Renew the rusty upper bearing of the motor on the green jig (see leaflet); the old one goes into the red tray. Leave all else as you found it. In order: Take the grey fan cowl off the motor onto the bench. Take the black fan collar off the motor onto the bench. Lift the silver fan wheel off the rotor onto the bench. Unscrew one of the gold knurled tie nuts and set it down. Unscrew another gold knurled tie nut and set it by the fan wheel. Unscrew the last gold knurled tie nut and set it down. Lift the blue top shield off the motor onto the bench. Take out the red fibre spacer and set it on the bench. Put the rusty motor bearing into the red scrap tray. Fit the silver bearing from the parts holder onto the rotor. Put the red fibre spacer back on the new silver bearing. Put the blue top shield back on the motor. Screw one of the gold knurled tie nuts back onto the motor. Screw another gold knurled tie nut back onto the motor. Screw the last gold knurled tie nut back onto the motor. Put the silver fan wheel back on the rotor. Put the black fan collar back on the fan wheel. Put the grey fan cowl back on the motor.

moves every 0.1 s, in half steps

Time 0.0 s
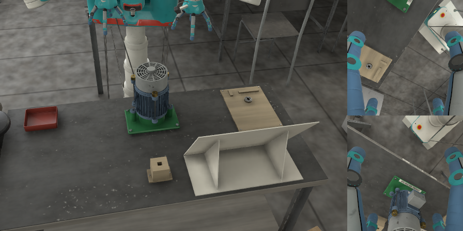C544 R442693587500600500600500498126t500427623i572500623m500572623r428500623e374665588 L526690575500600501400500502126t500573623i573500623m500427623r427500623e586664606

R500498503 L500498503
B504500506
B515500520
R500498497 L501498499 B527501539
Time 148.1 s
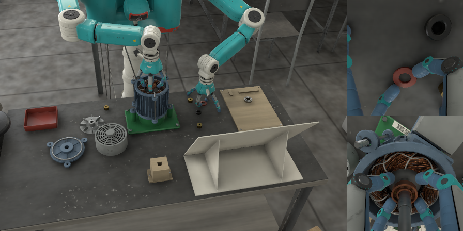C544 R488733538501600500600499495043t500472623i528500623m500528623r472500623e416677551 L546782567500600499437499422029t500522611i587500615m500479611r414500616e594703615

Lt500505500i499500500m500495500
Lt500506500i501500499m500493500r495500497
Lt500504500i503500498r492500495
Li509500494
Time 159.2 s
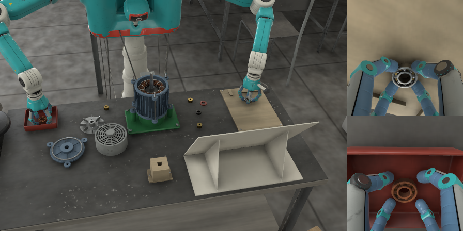C544 R373777531501600500584499445049t500470624i531500624m500532624r471500623e334687581 L598777571500600500483500401030t500521623i522500622m500478622r478500623e607690635

R497458503500498500500t500483499i515500499m500515499r481500499 L500460500500502500500t500494498i491500497m500509497r510500496
R500424500500488500500t500493499i508500499m500507499r490500499 L500430500500506500500r509500496
R500404500500474500500t500502499i500500499m500500499r500500499 L499410501500512500500t500495498i492500497m500508497
R507400490500464500500t500505500i497500500m500497500r505500500 L501396501500516500500r508500497
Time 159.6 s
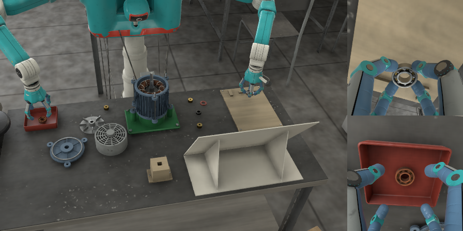C544 R372764532501600500589499454073t500457623i543500623m500542623r456500623e331679583 L598764571500600500478500402031t500521623i522500623m500477623r478500623e609682637

R518408479500460500500 L500390503500516500500
R538440456500460500500 L500388500500516500500
R556474435500462500500m500499500 L499388501500516500500
R566494422500464500500e562526432 L499388501501518499500
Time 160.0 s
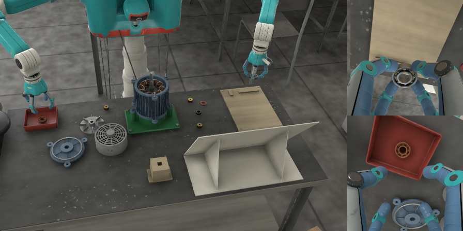C544 R380751523501600500598499481067t500460623i540500623m500540623r460500623e336677577 L598741571500600499467499406031t500521623i522500623m500477623r478500623e610671641

R568496421500466500500e570522432 L497388500501518499500i492500497m500507497
R568496423499466501500 L486392497501518501500
R566498425499466501500 L470398493501520501500
R566498422499466499500 L448412485500522500500
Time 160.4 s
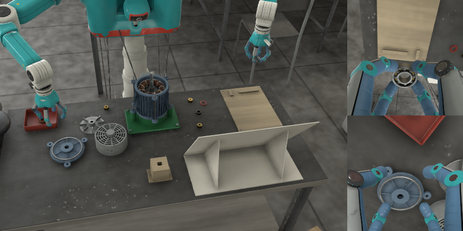C544 R395750505500600500600500507067t500460623i540500623m500540623r460500623e352682562 L595718570500600500454500411031t500521623i522500623m500477623r478500623e609663641

R565502423499464499500 L425432479500522500500
R552526439499462501500 L408458473500520500500
R537554457499462501500 L399478471500518500500e483510432
R517560477497470500500 L394490471500516500500e477510427
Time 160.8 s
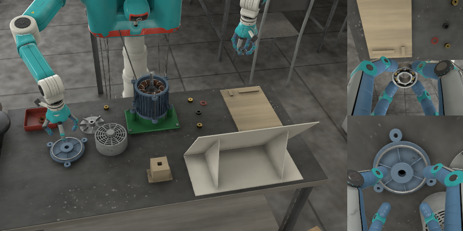C544 R406757492501600501594499534067t500460623i540500623m500540623r460500623e372688554 L576708564500600500441500420031t500521623i522500623m500477623r478500623e607663629

R504550493497478500500 L394494471500516500500
R499528501 L394496471500516500500
L394498471500516500500
R499498501 L394498471499516501500
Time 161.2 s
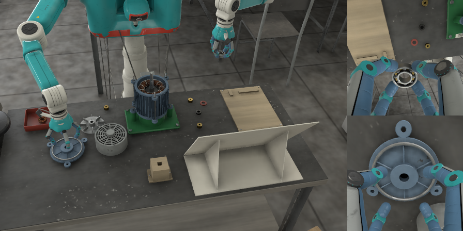C544 R407764491501600500590499543067t500460623i540500623m500540623r460500623e375692554 L553708557501600500431501427031t500521623i522500623m500477623r478500623e599666612

R499496501500500500500 L395498469499516501500
L397498471500516500500
L395498472500516500500
L394496471499518501500
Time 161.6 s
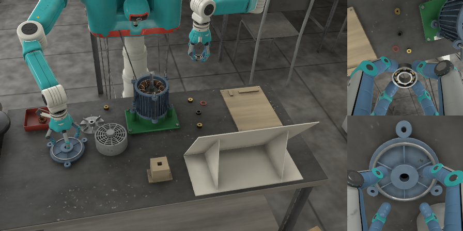C544 R407764491501600500590499543067t500460623i540500623m500540623r460500623e375692554 L530708550501600500423500436031t500521623i522500623m500477623r478500623e585668595

L394496471499518501500
L394496471499516501500
L394496471500516500500
L394498471500516500500
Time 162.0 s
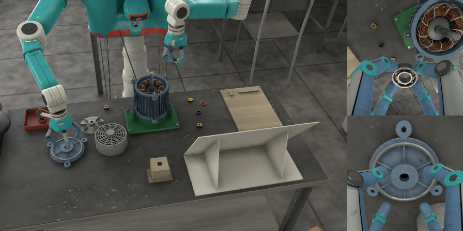C544 R407764491501600500590499543067t500460623i540500623m500540623r460500623e375692554 L507708543500600500415500447031t500521623i522500623m500477623r478500623e566668582

L398498472499516501500
L418498478499514501500
L441496486500510500500
L467496493
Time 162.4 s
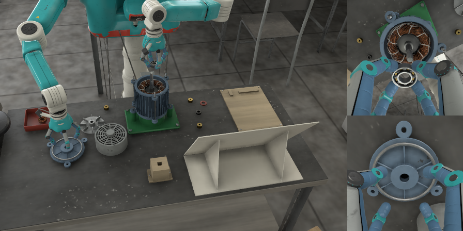C544 R407764491501600500590499543067t500460623i540500623m500540623r460500623e375692554 L490708538500600500411500455031t500521623i522500623m500477623r478500623e549666576

hold
hold
L501496501499500501500
L499498501
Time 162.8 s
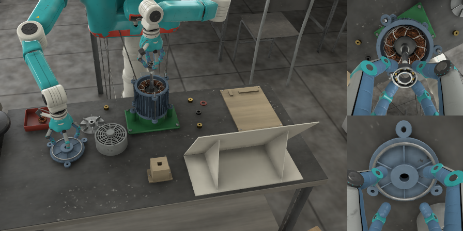C544 R407764491501600500590499543067t500460623i540500623m500540623r460500623e375692554 L488708537500600500410500456031t500521623i522500623m500477623r478500623e548666576

L500514503
L501532504
L501540504
L500538503
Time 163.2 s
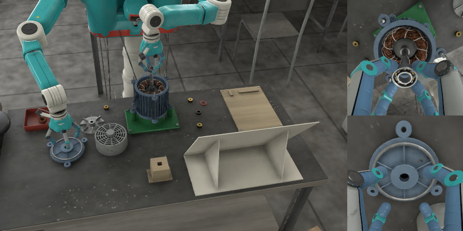C544 R407764491501600500590499543067t500460623i540500623m500540623r460500623e375692554 L488714537500600500410500456031t500521623i522500623m500477623r478500623e549670576

L499536501
L500536503
L500536503
L500536503
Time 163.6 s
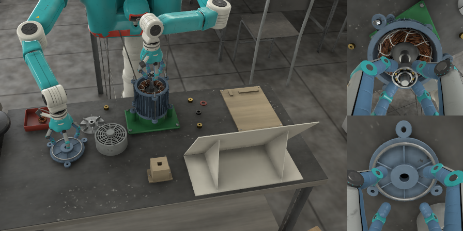C544 R407764491501600500590499543067t500460623i540500623m500540623r460500623e375692554 L488722537500600500410500456031t500521623i522500623m500477623r478500623e549674576

L499536501
L499536501
L500532503
L500524503
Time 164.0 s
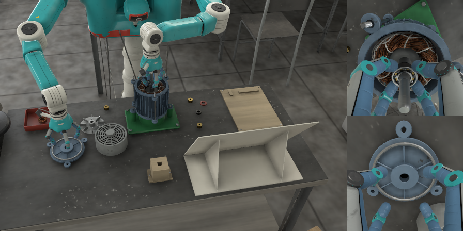C544 R407764491501600500590499543067t500460623i540500623m500540623r460500623e375692554 L488731537500600500410500456031t500521623i522500623m500477623r478500623e549679576

L501518501
L501514501
L499508501
hold
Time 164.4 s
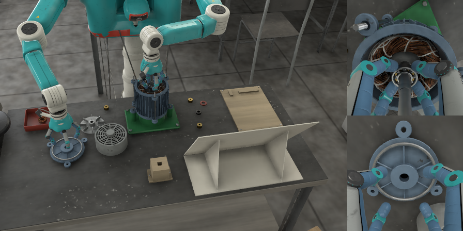C544 R407764491501600500590499543067t500460623i540500623m500540623r460500623e375692554 L488734537500600500410500456031t500521622i522500623m500477622r478500623e549680577

hold
L500498500
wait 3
L499498501
hold
hold
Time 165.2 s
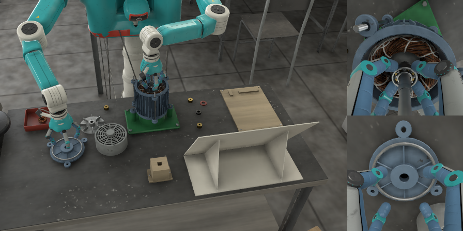C544 R407764491501600500590499543067t500460623i540500623m500540623r460500623e375692554 L488733537500600500410500456032t500522623i522500623m500476623r477500623e549680577

Lm500507498
hold
Lt500498499i496500498m500503499r504500498
Lt500501500i499500500m500501500r501500500
Lt500502500i501500500m500499500r499500500
Lt500503500i503500500m500497500r497500500
Lt500503500i503500500m500497500r497500500
Li503500500m500497500
L501496501t500502500m500499500r498500500
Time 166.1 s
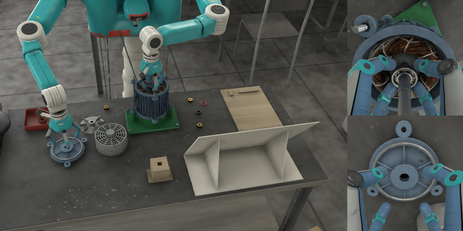C544 R407764491501600500590499543067t500460623i540500623m500540623r460500623e375692554 L488734537500600500410500456039t500525623i526500623m500473623r474500623e549680577

Lt500502500i502500500r498500500
hold
Lm500499500
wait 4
L499496504
hold
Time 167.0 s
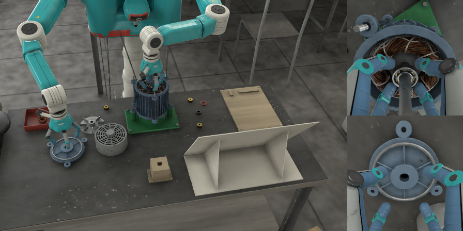C544 R407764491501600500590499543067t500460623i540500623m500540623r460500623e375692554 L488733537500600500410500456041t500527623i527500623m500472623r473500623e549680577

hold
hold
L500474503
L501450504
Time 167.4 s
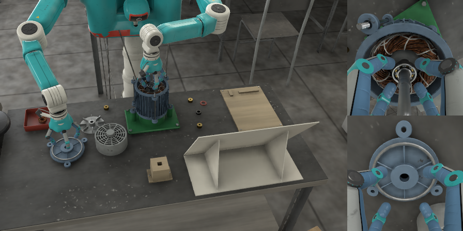C544 R407764491501600500590499543067t500460623i540500623m500540623r460500623e375692554 L488730537500600500410500456042t500527623i527500623m500472623r473500623e549679576

L501428504
L500420503
L499426501
L500444503
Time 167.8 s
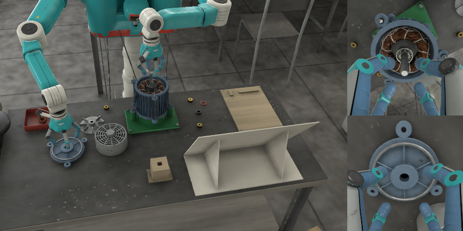C544 R407764491501600500590499543067t500460623i540500623m500540623r460500623e375692554 L488715538500600500410500456042t500527623i527500623m500472623r473500623e549671576

L500468503
L501488501
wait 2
Lt500501501i501500501r499500501
Lt500507503i511500503m500494503r489500503
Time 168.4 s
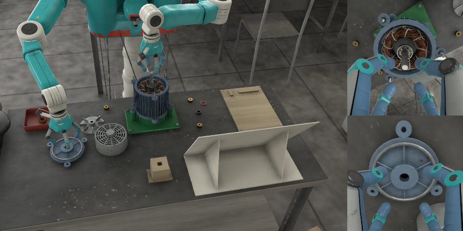C544 R407764491501600500590499543067t500460623i540500623m500540623r460500623e375692554 L488712538500600500410500456042t500527623i527500623m500472623r473500623e549669576

Lt500522504i529500503m500479504r471500503
Lt500535502i552500495m500465502r448500495
Lt500534499i557500485m500462498r443500485
Lt500526496i543500482m500472496r457500482
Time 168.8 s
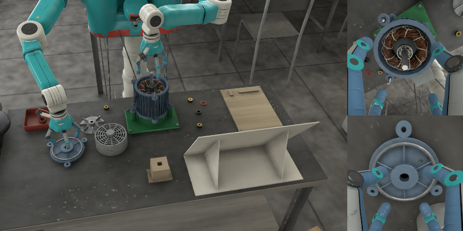C544 R407764491501600500590499543067t500460623i540500623m500540623r460500623e375692554 L488713538500600500410500456103t500559627i573500623m500442627r427500623e549669576

hold
Li509500493r491500493
hold
L503494503t500496500m500504500
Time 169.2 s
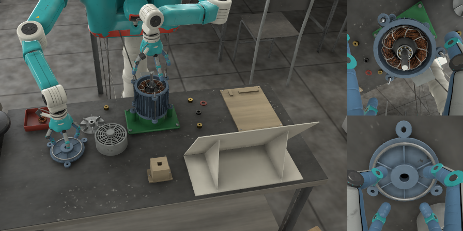C544 R407764491501600500590499543067t500460623i540500623m500540623r460500623e375692554 L488713538500600500410500456126t500572623i594500611m500428623r406500611e549669576

L517486511500498500500t500487500m500512500
L538478521499494499500
L567484535500490500500t500490499m500510499
L588492545500490500500t500494499m500510499
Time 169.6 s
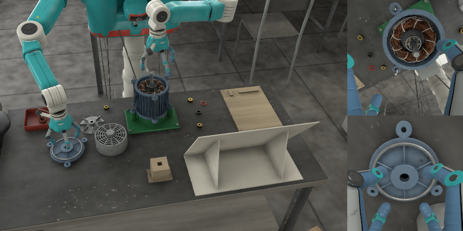C544 R407764491501600500590499543067t500460623i540500623m500540623r460500623e375692554 L496710542500600500412500452106t500560623i595500610m500440623r405500610e558668579

L599498551500490500500t500495500m500511500
L599498551501490499500t500495500m500512500
L596496551501490499500t500494500m500513499
L598498549501488499500t500493500m500512496
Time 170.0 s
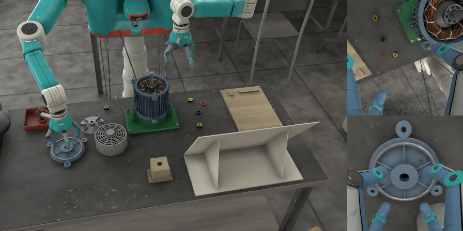C544 R407764491501600500590499543067t500460623i540500623m500540623r460500623e375692554 L517710552500600499416500446087t500553623i595500609m500453623r405500609e578668589

L598502549500488500500t500492500m500512492
L595512549500488500500t500492500m500513489
L586532546501488499500t500492498m500511492
L575556538501486499500t500492495m500504495
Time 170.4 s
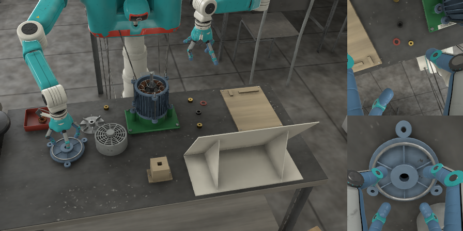C544 R407764491501600500590499543067t500460623i540500623m500540623r460500623e375692554 L538713562500600500421500438061t500543623i595500609m500469613r405500609e595669606

L554578528500486500500t500490492m500503498
L533594518500488500500t500488490
L516602510500488500500t500491496m500504499
L504604504500488500500t500498502i498500502m500507498r502500502
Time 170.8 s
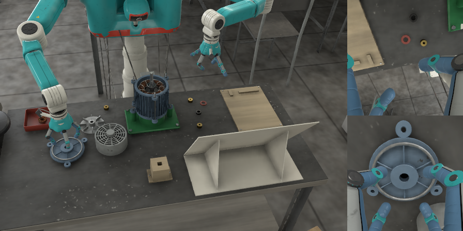C544 R407764491501600500590499543067t500460623i540500623m500540623r460500623e375692554 L546733567500600500428500431045t500530613i595500609m500472611r405500609e600678614

L500606500500490500500t500504503i501500499m500500501r499500499
L500606500500490500500t500500497m500498501
L499604501499488501500t500497495
L499600501499490501500t500499497m500501499r499500499
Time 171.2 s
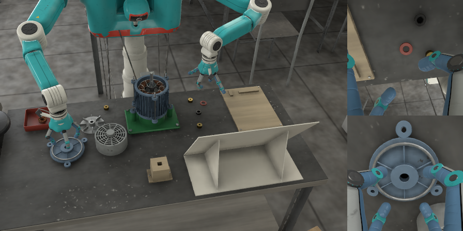C544 R407764491501600500590499543067t500460623i540500623m500540623r460500623e375692554 L546757567500600500434500425045t500530613i595500610m500472611r405500610e599690615

L499580501500492500500t500498499i499500501m500506497r501500501
L499556501499494499500t500501500i502500498m500501500r498500498
L499528501t500498498i500500499m500502499r499500499
Lt500499499i502500498m500496501r498500498
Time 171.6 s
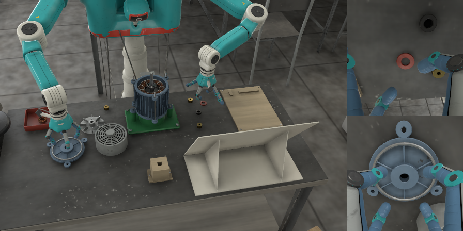C544 R407764491501600500590499543067t500460623i540500623m500540623r460500623e375692554 L546771567501600500437500422041t500530612i594500610m500475610r406500610e596698615

Li503500497m500497501r497500498
Li503500497
Li503500497r498500498
Li503500497
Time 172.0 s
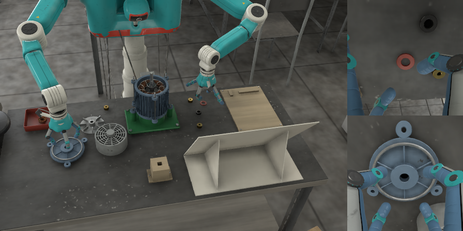C544 R407764491501600500590499543067t500460623i540500623m500540623r460500623e375692554 L546771567501600500437500422043t500529611i593500611m500472611r404500609e596698615

L500506500
L499520499500500503500
L499534499
L499540499
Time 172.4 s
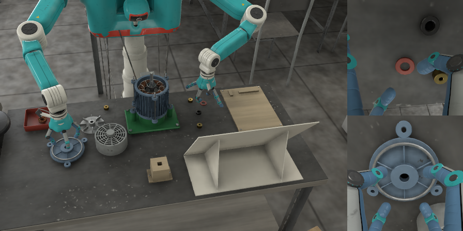C544 R407764491501600500590499543067t500460623i540500623m500540623r460500623e375692554 L546775566499600500437500422043t500529611i593500611m500472611r404500608e595700615

L499536501
L499526501
L500516503
hold
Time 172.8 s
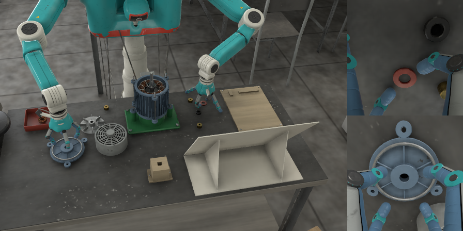C544 R407764491501600500590499543067t500460623i540500623m500540623r460500623e375692554 L546782566500600500437500422043t500529611i593500611m500472611r404500608e594704615

hold
hold
hold
L500498500
L500500500
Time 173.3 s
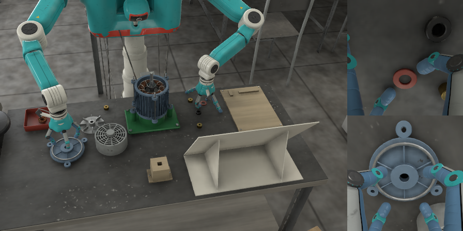C544 R407764491501600500590499543067t500460623i540500623m500540623r460500623e375692554 L546782566500600500437500422043t500529611i593500611m500472611r404500608e594704615

L499502501
Lt500494500i503500497m500505500
hold
Lt500494500
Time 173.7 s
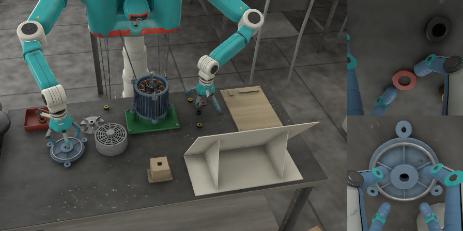C544 R407764491501600500590499543067t500460623i540500623m500540623r460500623e375692554 L546782566500600500437500422034t500524611i593500611m500476611r404500608e594704615

Lt500496500m500505500
Lt500497500m500505500
Lt500497500m500505500
Lt500499500m500503500
Lt500500499i502500498m500503498r501500501
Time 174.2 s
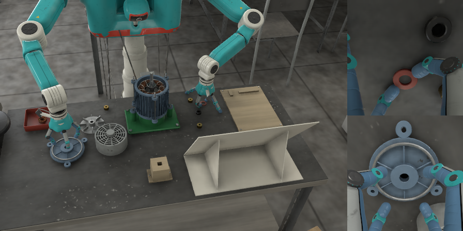C544 R407764491501600500590499543067t500460623i540500623m500540623r460500623e375692554 L546782566500600500437500422028t500521612i593500611m500480612r404500608e594704615

L500500500t500498498i499500500m500505497r505500504
Li498500502
L500500503t500496498i497500503m500505498r505500504
Li496500503r505500504
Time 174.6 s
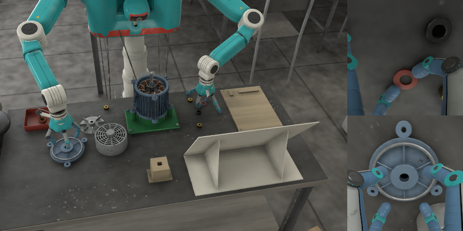C544 R407764491501600500590499543067t500460623i540500623m500540623r460500623e375692554 L546782566500600500437499422027t500521611i592500613m500481610r408500612e594704615

Lr505500504
Lr505500504
Li495500504r506500504
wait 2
L501480501501498499500t500497499i496500503r506500504
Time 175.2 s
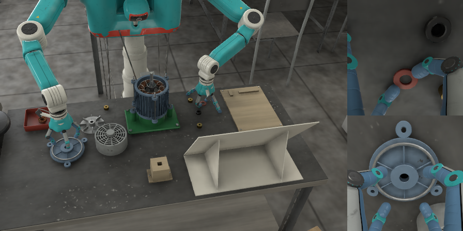C544 R407764491501600500590499543067t500460623i540500623m500540623r460500623e375692554 L546782566500600500437499422027t500521611i591500613m500481611r411500614e594704615

L501456501501496499500t500498499m500504498
L500428500500492500500i499500500r505500503
L500406503500486500500i501500499
L500392503500480500500i503500498r501500500
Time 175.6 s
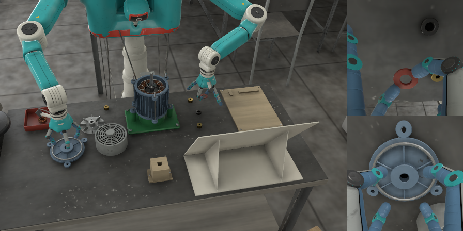C544 R407764491501600500590499543067t500460623i540500623m500540623r460500623e375692554 L546769566500600500442500418027t500521611i585500617m500481611r417500618e597698615

L501388501500478500500m500503499r499500499
L500388500501480499500r498500499
L499386501501480499500i503500498r498500499
L500386503500478500500m500504498r498500499
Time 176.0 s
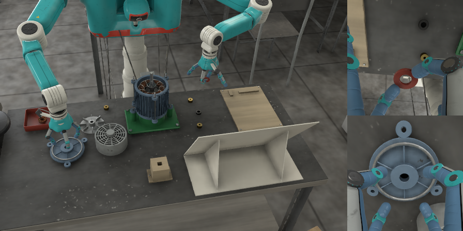C544 R407764491501600500590499543067t500460623i540500623m500540623r460500623e375692554 L546744566500600500456500410027t500521611i589500615m500481611r416500617e599686615

L499386501500478500500
L493388499501478499500i501500499
L483392492501476499500
L460404480500474500500
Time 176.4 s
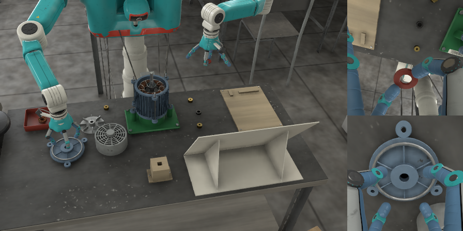C544 R407764491501600500590499543067t500460623i540500623m500540623r460500623e375692554 L544721565500600500472500404027t500521611i589500615m500481611r415500617e599675612

L438420472500472500500
L416444462500474500500e442460425
L405468456500476500500e426460424
L401484452500476500500e419480425
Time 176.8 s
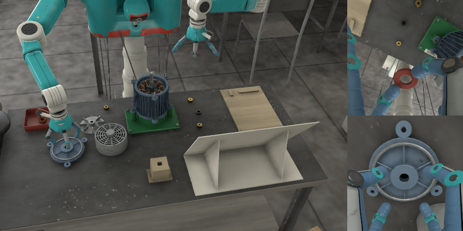C544 R407764491501600500590499543067t500460623i540500623m500540623r460500623e375692554 L528708557500600500491500400027t500521611i587500616m500481611r415500617e587667597

L399494454500478500500e412494430
L399500454500480500500e409496438
L398498452499480501500
L399498454499478501500
